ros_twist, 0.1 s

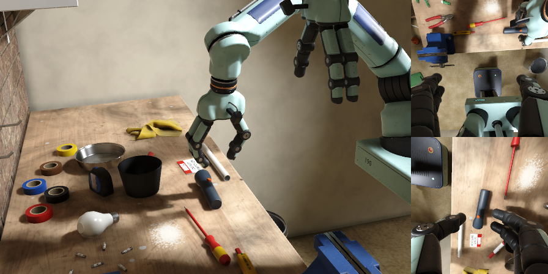R 677 -88 129, 6 -16 -98, 99 12 4, 53, tips 0 -40 176, 15 35 178, -15 35 178. L 520 116 355, 0 0 -100, 0 -100 0, 152, tips 0 92 177, 15 -91 178, -15 -91 178. Camera 961 927 610, -23 -90 -38, -97 26 -3

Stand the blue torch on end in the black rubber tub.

right_twist: {linear: {x: 0.041, y: 0.050, z: -0.067}, angular: {x: 0.00, y: -0.09, z: -0.44}}
right_gripper: {position: 0.056}
right_thumb: {thumb_x: 0.000, thumb_y: 0.000, thumb_z: 0.000}
right_index: {index_x: 0.000, index_y: 0.000, index_z: 0.000}
right_middle: {middle_x: 0.000, middle_y: 0.000, middle_z: 0.000}
left_twist: {linear: {x: 0.000, y: 0.000, z: 0.000}, angular: {x: 0.00, y: 0.00, z: 0.00}}
left_gripper: {position: 0.152}
left_thumb: {thumb_x: 0.000, thumb_y: 0.000, thumb_z: 0.000}
left_index: {index_x: 0.000, index_y: 0.000, index_z: 0.000}
left_middle: {middle_x: 0.000, middle_y: 0.000, middle_z: 0.000}
